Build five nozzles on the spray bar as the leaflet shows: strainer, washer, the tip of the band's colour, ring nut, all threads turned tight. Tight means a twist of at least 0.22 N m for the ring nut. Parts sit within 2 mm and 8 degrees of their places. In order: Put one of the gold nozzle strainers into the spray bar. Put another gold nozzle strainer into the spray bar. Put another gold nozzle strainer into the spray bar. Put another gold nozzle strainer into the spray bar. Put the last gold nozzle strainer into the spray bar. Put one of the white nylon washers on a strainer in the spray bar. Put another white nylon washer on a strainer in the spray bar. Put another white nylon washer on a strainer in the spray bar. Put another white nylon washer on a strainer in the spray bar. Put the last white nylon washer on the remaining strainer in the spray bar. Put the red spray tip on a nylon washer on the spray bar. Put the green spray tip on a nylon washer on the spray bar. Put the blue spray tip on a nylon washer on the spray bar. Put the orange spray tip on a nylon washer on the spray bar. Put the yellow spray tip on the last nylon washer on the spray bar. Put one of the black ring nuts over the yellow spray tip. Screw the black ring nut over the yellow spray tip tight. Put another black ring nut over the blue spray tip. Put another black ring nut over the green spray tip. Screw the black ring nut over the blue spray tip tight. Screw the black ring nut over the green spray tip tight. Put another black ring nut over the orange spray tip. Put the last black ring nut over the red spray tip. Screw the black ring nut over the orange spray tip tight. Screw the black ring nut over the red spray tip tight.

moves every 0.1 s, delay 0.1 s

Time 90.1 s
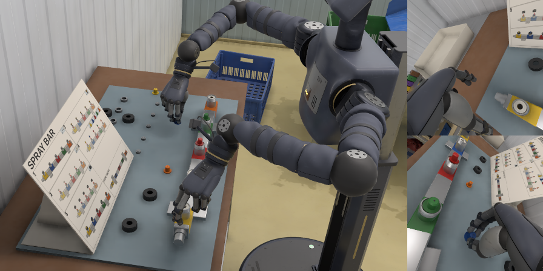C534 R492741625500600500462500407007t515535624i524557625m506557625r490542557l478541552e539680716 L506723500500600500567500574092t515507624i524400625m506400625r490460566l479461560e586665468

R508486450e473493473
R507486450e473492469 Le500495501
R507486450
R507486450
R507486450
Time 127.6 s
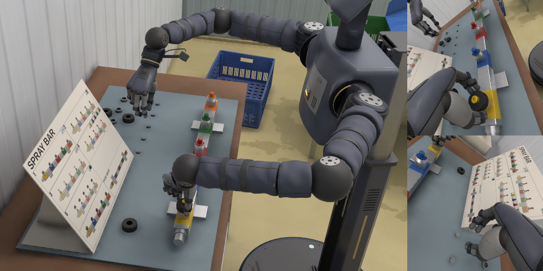C534 R467723609500600500462500407025t515527624i523567626m506567625r490540566l479539560e523681694 L501735517501600499529499404043t516483625i524425625m506425625r490460566l478460559e578672470

L500499501500461501500
L500499501501465500500
L500500501501468500500
L500501500500468500500e504499499
L500500500500467500500e502509498
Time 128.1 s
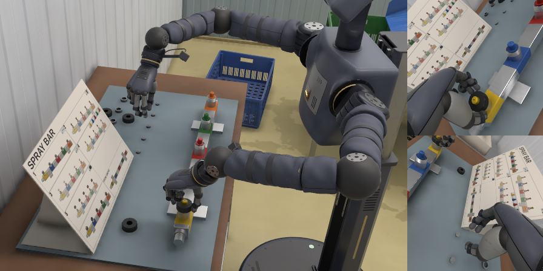C534 R467723609500600500462500407025t515527624i523567626m506567625r490540566l479539560e523681694 L501734517500600500588500453043t516483625i524425625m506425625r490460566l479461559e588666467

L499500500500467500500e499515498
L499500499500463500500e492514501
L499500499500457500500
L498499500500453500500
L499499501499451500500
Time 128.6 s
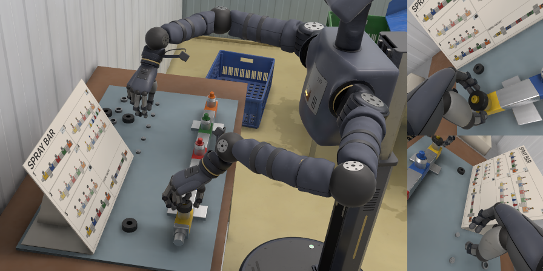C534 R467723609500600500462500407025t515527624i523567626m506567625r490540566l479539560e523681694 L500735517500600501597499523043t516483625i524425625m506425625r490460566l479461559e581671469

L499500500499450500500
L499500499500449500500e458494527
L500500499500449499500e459490531
L500500500499449499500
L501500500499452499500e469498528
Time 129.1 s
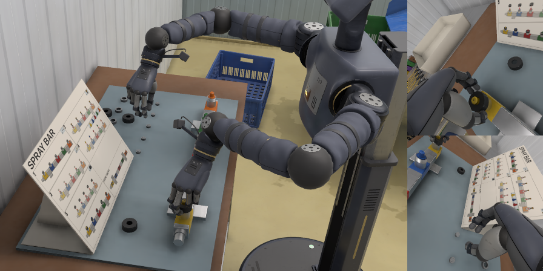C534 R467723609500600500462500407025t515527624i523567626m506567625r490540566l479539560e523681694 L500734517499600501538500593043t516483625i524425625m506425625r490460566l479461559e560669482

L501500500500461499500e477489525
L500500500500471499500e484483521
L500499500500480499500
L501499500500489500500
L501500500500496500500
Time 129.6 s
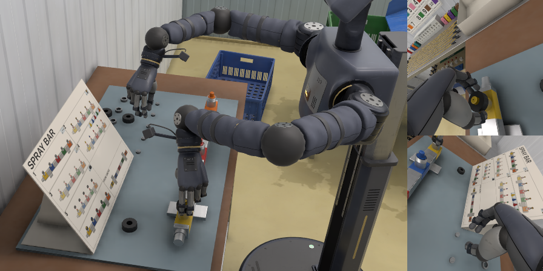C534 R467723609500600500462500407025t515527624i523567626m506567625r490540566l479539560e523681694 L500734517500600500482500598043t516483625i524425625m506425625r490460566l479461559e552664490

hold
hold
L500500500500500500500
Lt499494500i500505500m500505500
L500500500500501500500
L500500500500503500500t500494500i500505500m500505500
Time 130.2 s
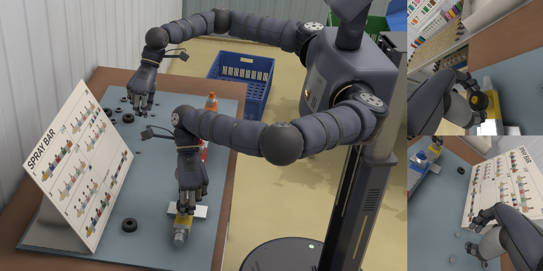C534 R467723609500600500462500407025t515527624i523567626m506567625r490540566l479539560e523681694 L500734517500600500478500598038t515480625i524428626m506427626r490460566l479461559e551665490

Lt500496499i499502499m500501499
L500500500500501500500t501488497i499505499m500505498r500500498l500500499
L500500500500501500500t501480495i499509498m500509497r500500497l501500497
L500500500500506500500t502477494i499511498m500510497r500500497
L500499499500516500500m500511497r500500497l501499497
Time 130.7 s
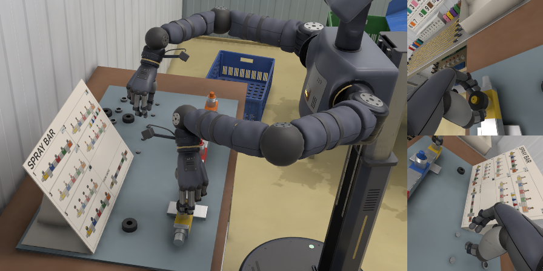C534 R467723609500600500462500407025t515527624i523567626m506567625r490540566l479539560e523681694 L500734517500600500482500598035t515478624i524429625m506428625r490460564l479461557e552665490

L500499499500528500500r500500497
L499500499500541500500r500500497l500500498e521493480
L499500500500550500500t501477494r500500497l500500498
L500500500500554500500
L500500500501555500500r500499497l500499498e542502469
